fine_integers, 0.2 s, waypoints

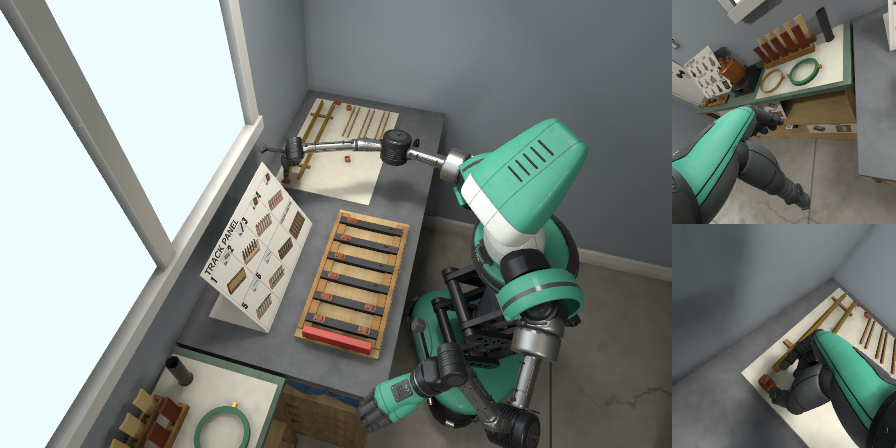R 689 -499 870, 18 4 -98, -8 -100 -5, 15, tips 15 25 125, 15 68 126, 7 43 74, -10 41 66, -22 39 59. L 515 386 1026, 1 -1 -100, -99 -17 -1, 96, tips 15 12 123, 21 -106 124, 4 -106 125, -13 -107 122, -28 -104 102. Base. Camera 662 646 2046, -8 -60 -80, -99 14 0
68948,-49860,87015,-30834,1349,-2722,1510,1471,2544,12458,1502,6817,12550,657,4291,7390,-999,4053,6559,-2170,3945,5917,51502,38624,102614,-24027,20217,-193,9600,1509,1199,12309,2110,-10567,12423,397,-10621,12530,-1254,-10690,12154,-2815,-10439,10221,0,0,0

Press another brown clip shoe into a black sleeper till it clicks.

69003,-49674,85444,-30897,1337,-2700,1425,1457,2553,12457,1484,6719,12552,649,4287,7382,-1005,4066,6473,-2140,3939,5858,51494,38601,102622,-23977,20314,-158,9600,1506,1199,12309,2112,-10567,12423,397,-10621,12530,-1256,-10690,12154,-2816,-10438,10221,-49,-34,-2
